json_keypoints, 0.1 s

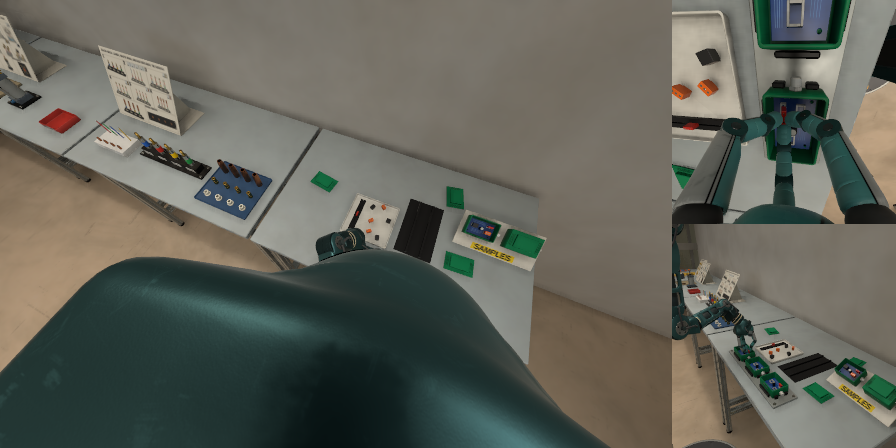R 360 92 55, 12 -3 -99, -87 47 -12, 4, tips 0 -11 152, 9 5 153, -8 5 152. Base. Camera 85 26 859, 39 19 -90, 43 -90 0
{"arm": {"points": [345.4, 94.7, 174.5, 370.4, 86.1, 56.8, 349.8, 97.2, 54.0], "thumb": [0.0, -10.9, 152.4], "index": [8.7, 5.0, 153.1], "middle": [-8.0, 4.6, 152.1]}, "base": [0.0, 0.0, 0.000]}

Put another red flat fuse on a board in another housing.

{"arm": {"points": [347.1, 95.6, 173.5, 369.7, 87.4, 55.5, 352.2, 96.8, 53.2], "thumb": [0.0, -5.5, 149.8], "index": [2.7, -1.0, 149.1], "middle": [-7.7, 3.5, 151.0]}, "base": [-0.1, 0.0, 0.000]}
